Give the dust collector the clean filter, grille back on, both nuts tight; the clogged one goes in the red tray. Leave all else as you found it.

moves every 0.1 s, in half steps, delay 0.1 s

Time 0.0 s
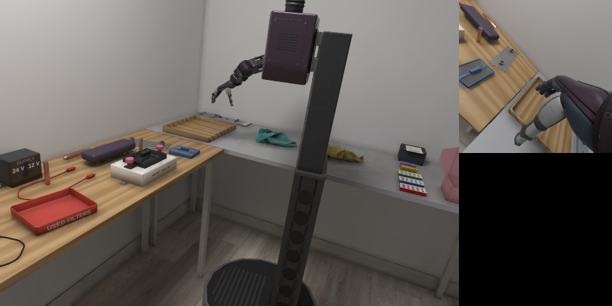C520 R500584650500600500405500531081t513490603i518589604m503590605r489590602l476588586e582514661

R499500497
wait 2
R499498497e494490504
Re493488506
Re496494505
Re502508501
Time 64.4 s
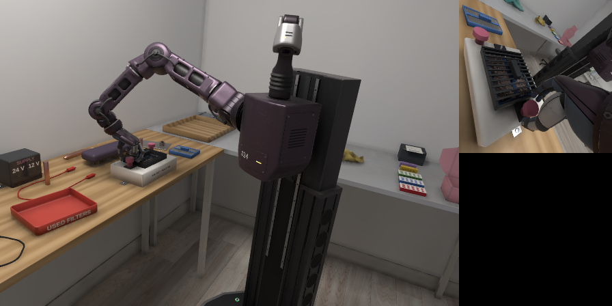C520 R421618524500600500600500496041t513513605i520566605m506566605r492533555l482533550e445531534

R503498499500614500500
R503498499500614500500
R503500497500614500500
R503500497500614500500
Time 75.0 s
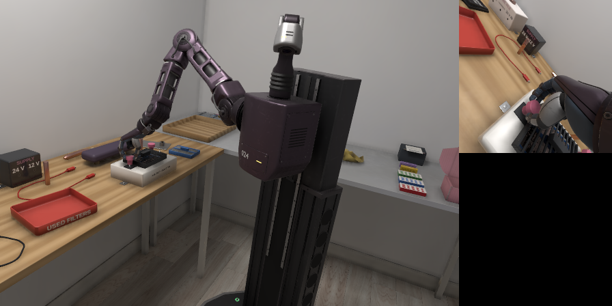C520 R421617524500600500400500505022t510523604i520556605m505560605r492536547l482535542e467518555

R503484497500458500500t502515496e536500528
R503482497500472500500e526494515
R503488497t502513497i499494499m500492498
Rt502511497i499496499m500494498
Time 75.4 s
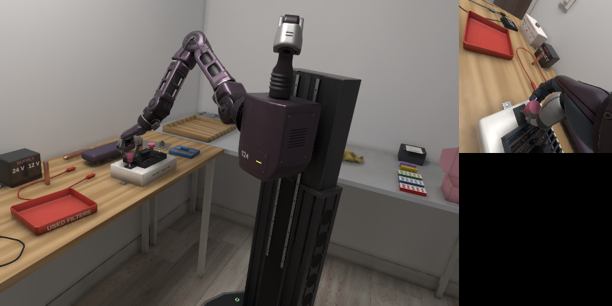C520 R422614524500600500401500483022t511523604i520556605m505559605r492536547l482535542e473517558

hold
hold
R490500503500514500500e494510504
R475502509500532500500e486518503
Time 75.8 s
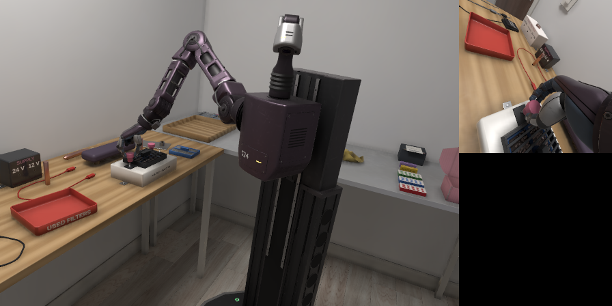C520 R420614525500600500400500490023t511523604i520556605m505559605r492536547l482535542e472518559

R460502514500550500500
R453504515500558500500t502511498i500495499
R460514514500548500500
R473526508500534500500
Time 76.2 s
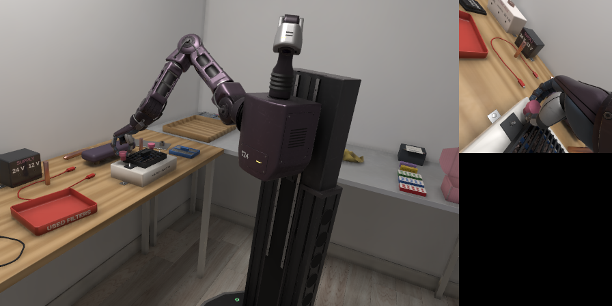C520 R411617528501600500403501525023t512522604i521556605m505559605r492536547l482535542e466522557

R488526504
R497522501t501508498i499496499m500496499
R501510498t500503500i500499500m500498500
Rt500499500i500501500m500501500
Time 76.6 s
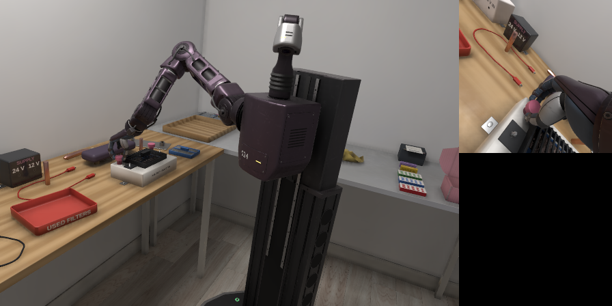C520 R410620528500600500404500529023t512522604i520556605m505559605r492536547l482535542e463527558

R501502498500500500500t500497500i500503500m500503500
Rt500495500i500505500m500505500
Rt500491500i500508500m500508500r500500501l500499503
Rt501494500m500504500r500498505
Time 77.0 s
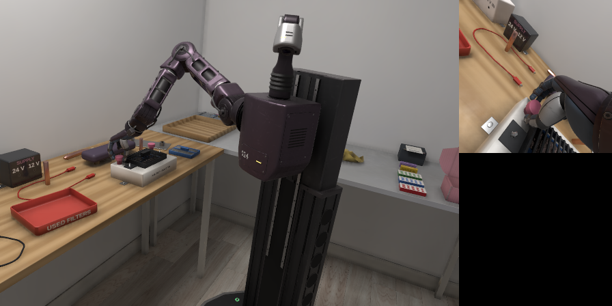C520 R410620528500600500404500529034t512517605i521562605m505565605r492536547l482535543e463528558

Ri499504500m500501500r500499504l501498505
Rl500499502
Rr500500502l500500501
R503498499l500500501
Rr500500502
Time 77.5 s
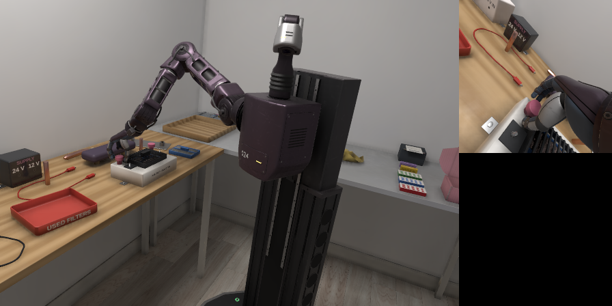C520 R410620528500600500404500529040t513513605i520566605m505566605r492534553l482533547e463528558

Rr500500502
Rl500500501
Rr500500502l500500501
Rl500500501
R503486499l501500501
R504460502502502501500
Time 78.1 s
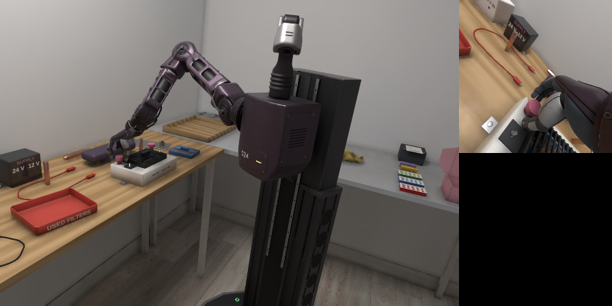C520 R411619529500600500404500529040t513513605i520566605m505566605r492534555l482533549e464527558

R523450513502506501500t500505500i500495500m500495500l501500501
R550460536500510500500l500500501
R575478554500514500500t500505500i500495500m500495500
R584492564500516500500i500499500m500499500
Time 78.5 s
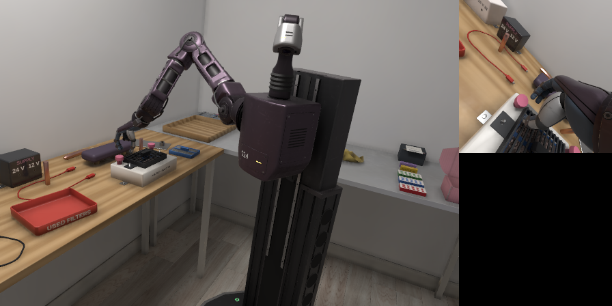C520 R419612535500600500406500535031t513518605i520561605m505561605r492534556l482533550e473517558

R574506556500514500500t500509498i500496499m500496499r500500498l500500499
R555524540501510498500t500503499i500498500m500498500r500499500l501500500
R530534521501506498500t500499500i500500501m500500501
R512536507i500501501m500501501r500500501l500500501
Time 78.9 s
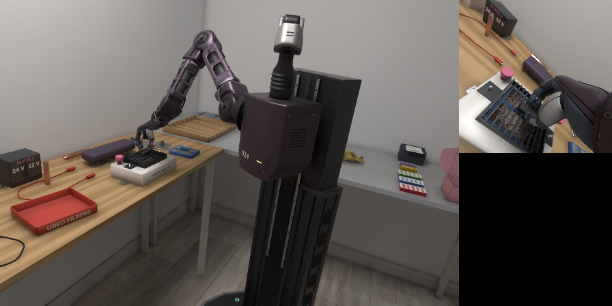C520 R431615544500600500409500542024t513522604i520559605m505559605r492533555l483533550e481518564

R503528499t500502501i500495500m500495500
R501516498i500493500
R501506498t500505500i500494500m500495500
Rt500505500i500494500m500495500
